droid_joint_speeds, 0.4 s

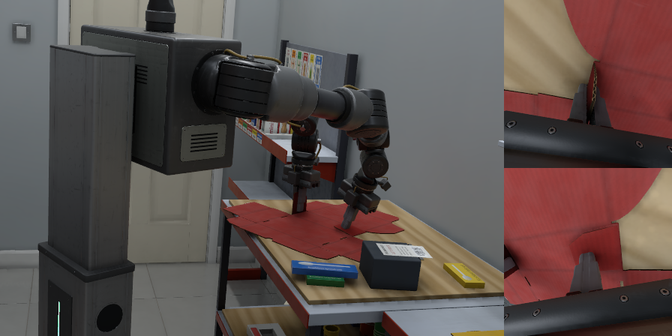R joints 82 6 -115 45 -53 25 -46, 652 -102 33, -1 31 -95, 5 -95 -31, 0. L joints 85 -9 -131 37 -59 28 -32, 646 80 35, 0 0 -100, 4 -100 0, 6. Torso joints 808. Base. Camera -794 -1184 599, 68 70 -23, 73 -68 8

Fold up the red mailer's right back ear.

[0.19, 0.43, 0.28, 1.15, -0.25, -0.65, 0.45, 1.00, 0.10, 0.18, 0.24, 0.46, -0.06, -0.31, 0.14, 0.83, 0.000, 0.000, 0.000, 0.000]
